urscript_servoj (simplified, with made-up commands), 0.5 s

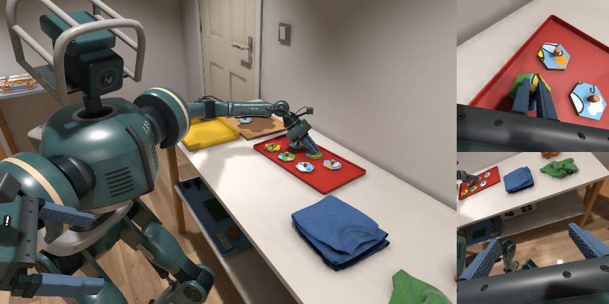R joints 6 76 49 127 -55 92 0, 302 -291 1080, 45 63 -63, 77 -63 -9, 110. L joints -28 69 34 81 -82 51 -38, 444 619 792, 73 -11 -68, -14 -99 1, 12. Torso joints 254. Base. Camera 618 -479 1409, -39 77 -50, 90 44 -3
right: servoj([0.1128, 1.3178, 0.8594, 2.2116, -0.9566, 1.6034, 0.0036])
right: rq_move(0)
left: servoj([-0.4946, 1.2004, 0.6001, 1.4217, -1.4304, 0.8877, -0.6546])
left: rq_move(227)
set_torso([0.254])
set_base([0.000, 0.000, 0.0000])

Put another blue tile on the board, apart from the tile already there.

right: servoj([0.1129, 1.3162, 0.8603, 2.2114, -0.9568, 1.6048, 0.0033])
left: servoj([-0.5290, 1.2066, 0.6669, 1.4572, -1.4659, 0.9101, -0.5870])
left: rq_move(255)
set_base([0.000, 0.000, 0.0001])
